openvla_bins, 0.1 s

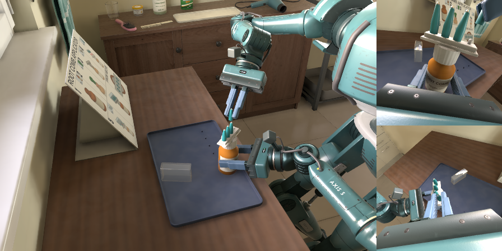R 114 -33 817, -33 94 -9, -87 -27 40, 11. L 107 86 863, -89 1 46, 38 -56 74, 52. Base. Camera 637, -4 -80 -59

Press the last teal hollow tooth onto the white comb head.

130 132 130 127 131 130 0 128 128 128 128 128 128 109 128 128 128
